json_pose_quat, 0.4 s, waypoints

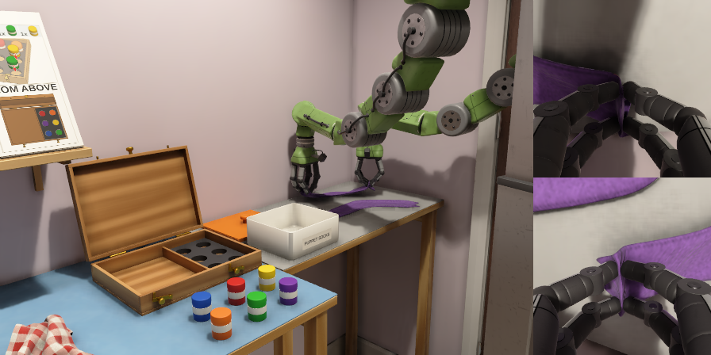R 597 -15 48, 0 0 -100, 65 76 0, 0, tips 18 -9 144, 18 6 144, -18 8 144, -18 -8 144. L 636 221 48, 4 0 -100, -27 96 -1, 0, tips 19 6 147, 18 -9 146, -18 -8 148, -18 7 148. Base. Camera -760 970 473, 89 -39 -24, -41 -91 -3
{"right": {"position": [0.597, -0.015, 0.048], "rotation": [0.001, 0.345, 0.939, 0.000], "gripper": 0.000, "thumb": [0.018, -0.009, 0.144], "index": [0.018, 0.006, 0.144], "middle": [-0.018, 0.008, 0.144], "ring": [-0.018, -0.008, 0.144]}, "left": {"position": [0.636, 0.221, 0.048], "rotation": [0.021, -0.138, 0.990, -0.001], "gripper": 0.000, "thumb": [0.019, 0.006, 0.147], "index": [0.018, -0.009, 0.146], "middle": [-0.018, -0.008, 0.148], "ring": [-0.018, 0.007, 0.148]}, "base": [0.000, 0.000, 0.000]}

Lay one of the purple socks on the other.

{"right": {"position": [0.573, -0.019, 0.101], "rotation": [-0.002, 0.347, 0.938, -0.001], "thumb": [0.018, 0.011, 0.133], "index": [0.018, -0.021, 0.126], "middle": [-0.018, -0.021, 0.126], "ring": [-0.018, 0.022, 0.125]}, "left": {"position": [0.605, 0.216, 0.100], "rotation": [0.019, -0.131, 0.991, 0.000], "thumb": [0.019, -0.022, 0.129], "index": [0.018, 0.028, 0.121], "middle": [-0.018, 0.032, 0.120], "ring": [-0.018, -0.034, 0.118]}}
